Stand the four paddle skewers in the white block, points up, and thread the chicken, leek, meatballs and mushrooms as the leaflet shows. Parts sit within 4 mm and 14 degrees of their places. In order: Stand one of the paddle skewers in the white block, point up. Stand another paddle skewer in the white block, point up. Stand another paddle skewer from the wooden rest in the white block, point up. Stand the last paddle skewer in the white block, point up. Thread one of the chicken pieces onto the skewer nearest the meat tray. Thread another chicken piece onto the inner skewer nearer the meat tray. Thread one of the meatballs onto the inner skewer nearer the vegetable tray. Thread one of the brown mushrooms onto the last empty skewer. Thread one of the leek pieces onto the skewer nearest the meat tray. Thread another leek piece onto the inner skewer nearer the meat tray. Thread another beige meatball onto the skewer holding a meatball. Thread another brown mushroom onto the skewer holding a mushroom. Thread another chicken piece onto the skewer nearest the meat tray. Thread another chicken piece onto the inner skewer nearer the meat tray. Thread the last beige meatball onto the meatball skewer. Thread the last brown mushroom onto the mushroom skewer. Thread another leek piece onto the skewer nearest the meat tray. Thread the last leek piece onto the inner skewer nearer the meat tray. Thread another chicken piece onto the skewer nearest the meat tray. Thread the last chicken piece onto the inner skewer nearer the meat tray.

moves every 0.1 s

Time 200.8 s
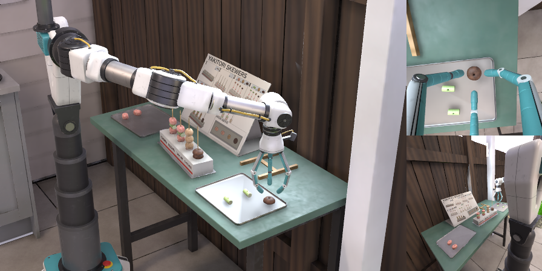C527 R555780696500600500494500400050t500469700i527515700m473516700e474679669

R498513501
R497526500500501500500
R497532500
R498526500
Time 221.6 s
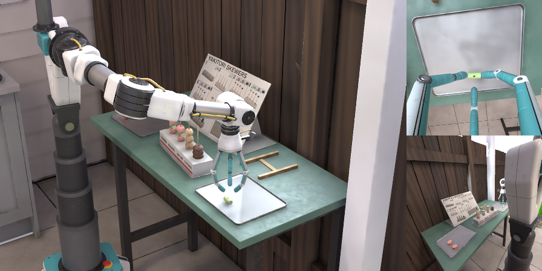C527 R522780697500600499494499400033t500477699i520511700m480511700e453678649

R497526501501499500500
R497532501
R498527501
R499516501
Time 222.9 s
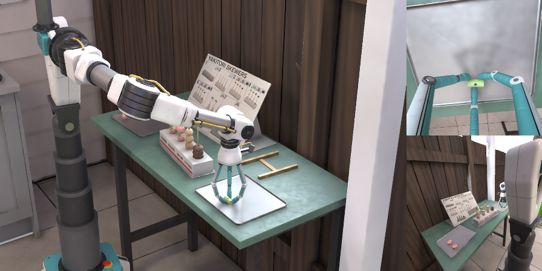C527 R522792698500600500495500400021t500484700i514508700m483510700e456679652

Rt500504499i497499499m505497498
Rt500509498i492496497m510494497
hold
Rt500504499i493498498
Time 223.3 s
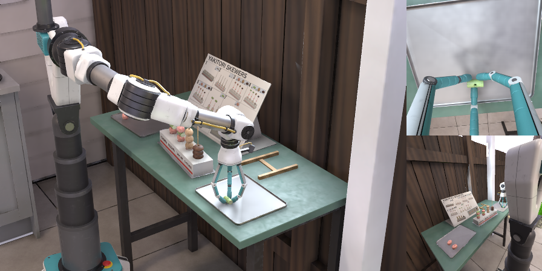C527 R522792698500600500495500400015t500488698i511504698m484510700e456679652

Ri496502499
Ri496503499
Ri496504499
hold
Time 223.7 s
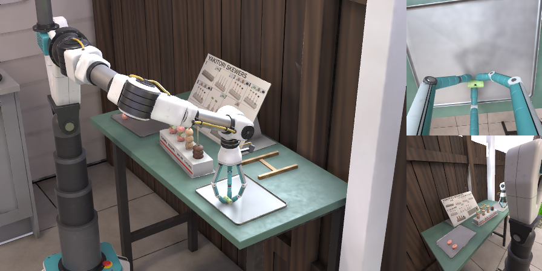C527 R522792698500600500495500400015t500488698i510504698m483510700e456679652

hold
R496484502
R494468506
R488453519
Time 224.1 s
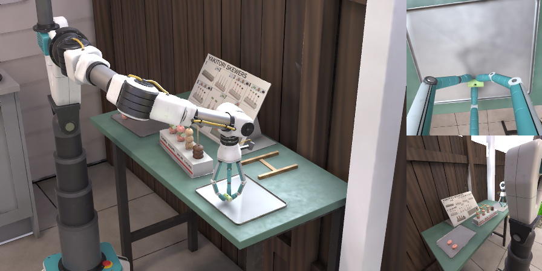C527 R521787698500600500495500400014t500488698i509506697m484509700e454679650

R482448531
R479446542500501500500
R478446545i498502500
R476446547
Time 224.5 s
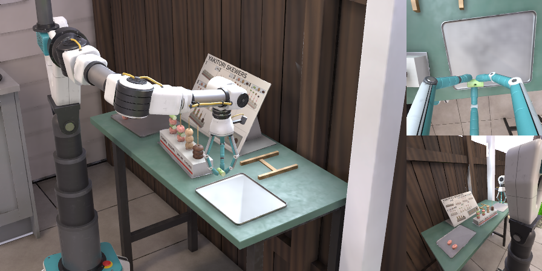C527 R515769711501600500494501400014t500488698i509506698m484509700e453676649

R476446547
R476447547
R476448548m509493496e518481516
R474454551e522478520
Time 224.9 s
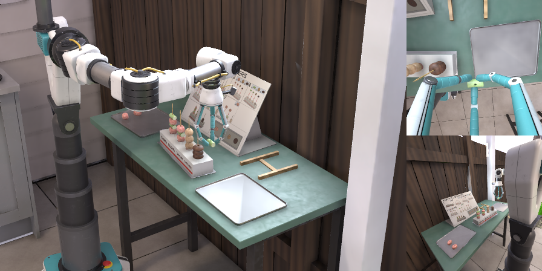C527 R507750728501600501494501400014t500488698i509506698m484509700e458672653

R472462555499500500500e526477525
R469476560e530482531
R467487564e532482536
R466495566e533484541
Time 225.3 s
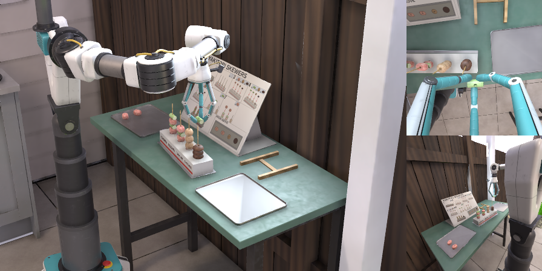C527 R498740746501600499494499400015t500488698i509506698m484509699e469664665

R466498566e533485547
R466499567501501500500e532486552
R467499565e529488555
R469499559e524491552
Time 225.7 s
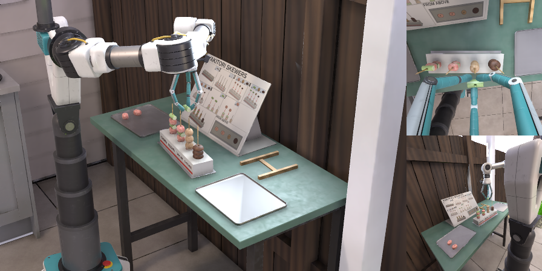C527 R485740772501600499493499400015t500488698i509506698m484509699e482657686

R473499549i498501500m511494496e518494545
R483499532501500501500e510497527
hold
hold
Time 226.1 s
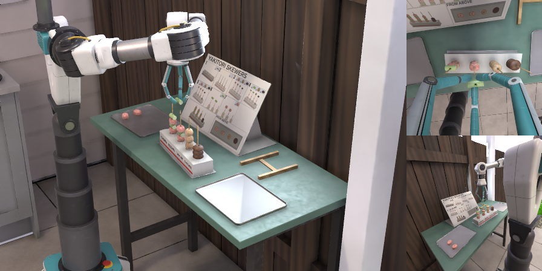C527 R478740786500600499493499400014t500488698i510505698m485510699e487655699

R498499499
hold
R499500501500501500500
R501506503500507500500
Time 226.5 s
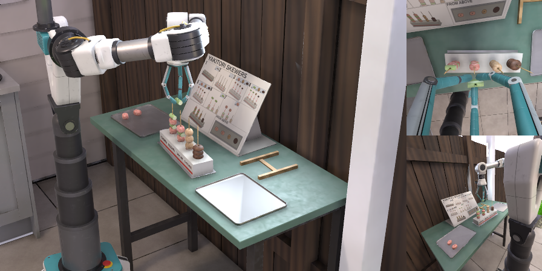C527 R478740786500600500493500400015t500488698i511504698m484510699e487655699

R504512504500512500500
R503516504500511500500i495503499m510493497
R501517503
R499518501
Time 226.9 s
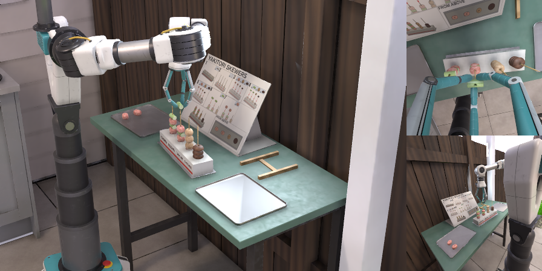C527 R480744787500600500481500402015t500489698i511505698m484509699e488658700

R498523501
R498533501
R499540501m511495496e503516503
R499537500
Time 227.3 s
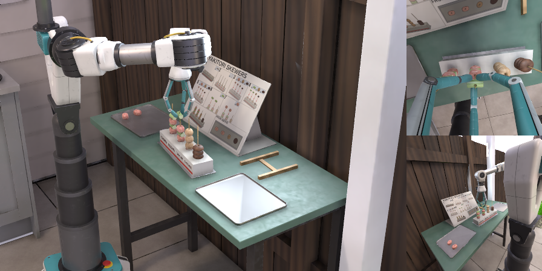C527 R480754787500600500481500402015t500489698i510505698m483509700e490663702

R499526500
R498513500
hold
R498500501
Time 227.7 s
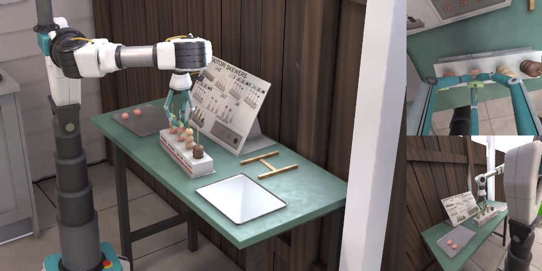C527 R480763787500600500481500402015t500489698i511505698m483510699e490665703

hold
hold
hold
hold
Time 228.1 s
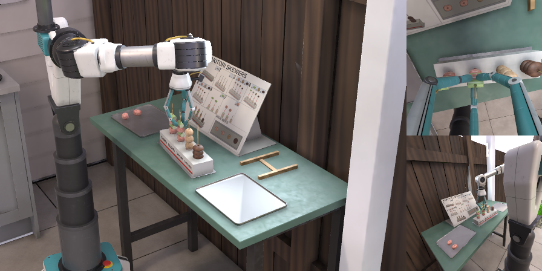C527 R480763787500600500481500402015t500489698i511505698m483509699e490665703

hold
Rt499500500i496502499m508497498
Ri499501500m503499499
Ri501500500m499500500
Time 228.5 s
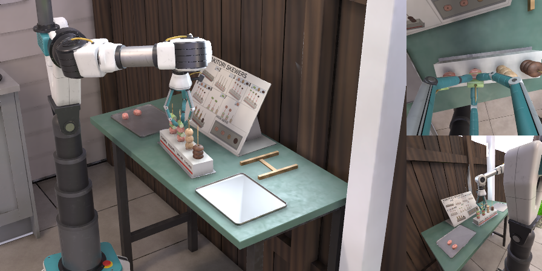C527 R480763787500600500481500402015t500489698i511505698m483509699e490665703

Rt500499500i501501500m499501500
Rt500497500i502501500m499501500
Rt500497500i502502500m498501500
Rt500496500i503502500m497502500
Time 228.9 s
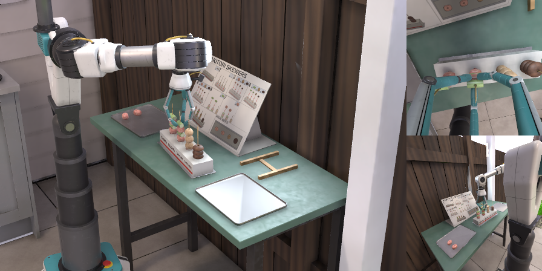C527 R480763787500600500481500402020t500486698i513506698m481511700e490665703

Rt500495500i504503500m498501500
Rt500495501i504503501m500500499
Rt500496501m502499500
R498496500i502502501m502499500
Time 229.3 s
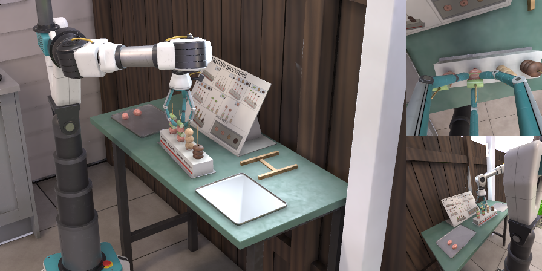C527 R480763787500600500481500402028t500481699i517509699m479512699e490665703

R498480500t500498500
R498461501
R496443505
R490437511500501500500t500497500i503502500m498501500e495470502
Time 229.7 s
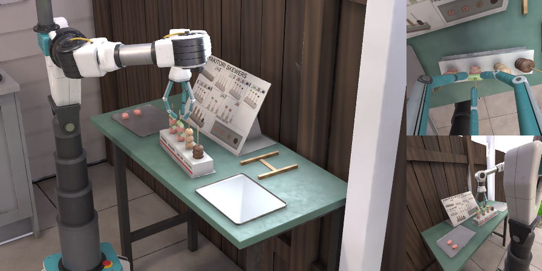C527 R479752787500600500481500402030t500479699i518510700m481511699e489661701

R476452528500502500500t500495500i504503500m496502500
R462474545
R453493558499502500500i502501500
R451501561499502500500
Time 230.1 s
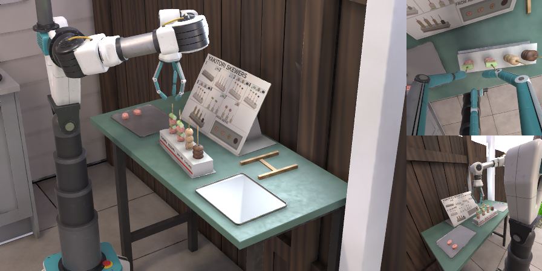C527 R471740797500600500479500402039t500474699i522513700m477513699e491653717

R451510560500503500500e502498573
R452519557e497503572
R454529554
R456535552501501500500
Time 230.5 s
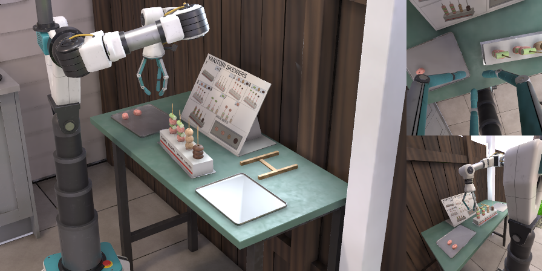C527 R454745819500600499476499403040t500474699i523513700m477513699e490653745

R457539551501501500500
R458539550501502500500
R458540551
R458540551
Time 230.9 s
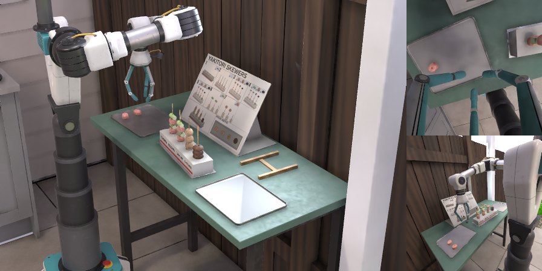C527 R437760840500600499474499403040t500474699i523513700m477513699e484662770

R457540551501501500500
R457539550
R460536547
R466531540501501499500
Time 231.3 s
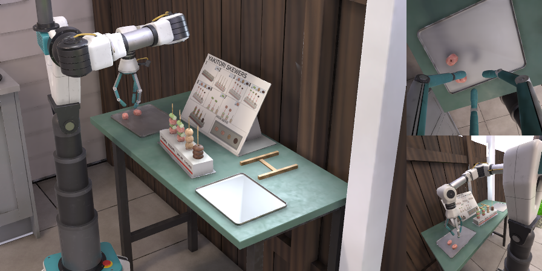C527 R422775858500600499474499404040t500474699i523513700m477513699e472674791

R478520526
R489509512
hold
hold
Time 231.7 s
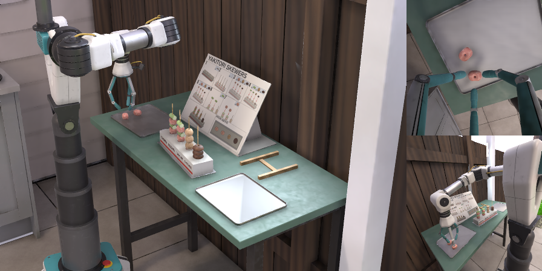C527 R417780865501600499473499404040t500474699i523513700m477513699e466678797

hold
hold
hold
R500499498
hold
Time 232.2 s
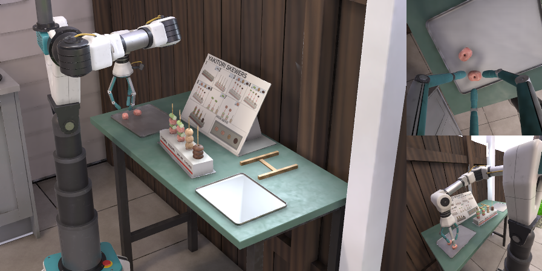C527 R417780864501600500473500404040t500474699i523513700m477513699e466678797

hold
hold
hold
R498513500500496501500
R497525500500492501500
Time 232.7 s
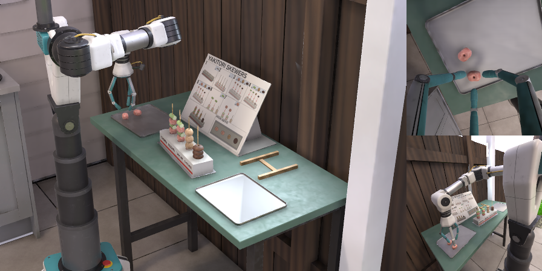C527 R417781864500600500474500403040t500474699i523513700m477513699e466678797

R497531499500493501500
R497525500
R498516500
hold
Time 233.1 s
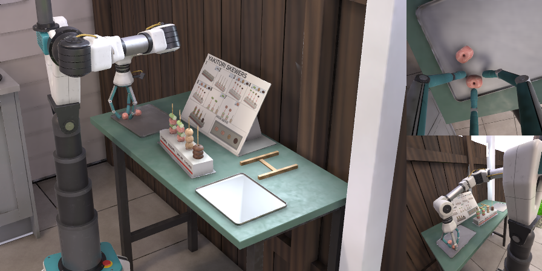C527 R417790864499600500480500402040t500474699i523513700m477513699e465685798

hold
Rt500502500i497499500m502499500
Rt500504500i495497500m504498500
Rt500504500m504498500
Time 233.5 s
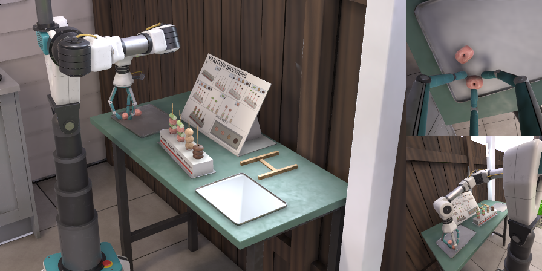C527 R416791864500600500480500402033t500477699i519511700m480511699e465685798

Rt500504500i496497500m504498500
Rt500504500i495497500m504498500
Rt500504500m504498500
Rt500502500i497498499m503498499
Rt500505498i492495497m508495497
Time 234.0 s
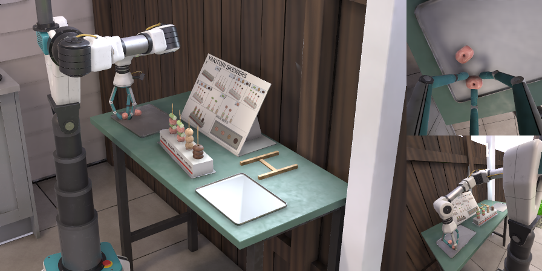C527 R416791864500600500480500402027t500479700i517509700m482510700e465685798

hold
Ri492496497
Rm507496498
hold
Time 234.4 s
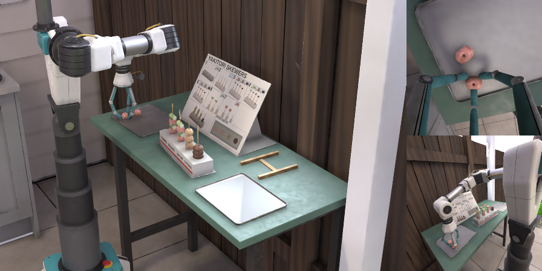C527 R416791864500600500480500402026t500480699i516509699m483510699e465685798

hold
R502483496e505486496
R506467491500499500500
R517455478
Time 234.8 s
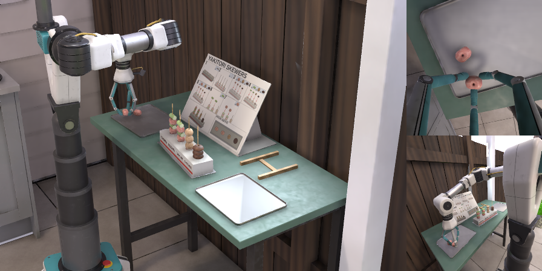C527 R417786863500600500480500402026t500480699i516509699m482510699e467681796

R528454464500498500500
R538454455500498500500
R541454451500497500500
R541454450499497500500
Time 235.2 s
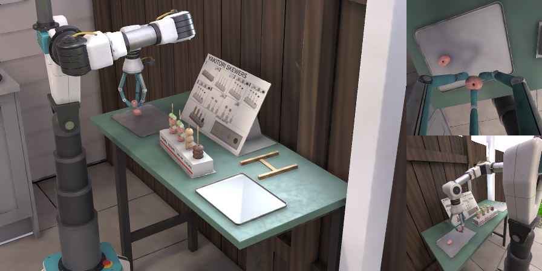C527 R431768847500600501483501401026t500480699i516509699m482510699e479668780

R541455450499497500500
R540455451499497500500
R541455451499497500500
R541456451499497499500
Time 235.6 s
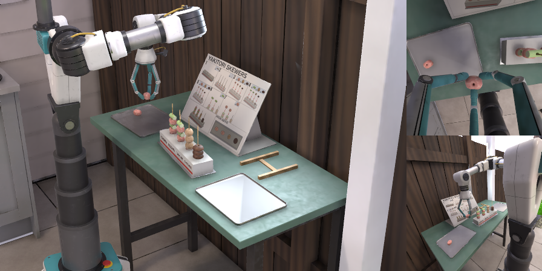C527 R445754831500600501487501401026t500480699i516509699m482510699e489658757

R541458451499497499500e509478430
R543465449499497500500e505483427
R544473448498496500500
R540483453498496500500
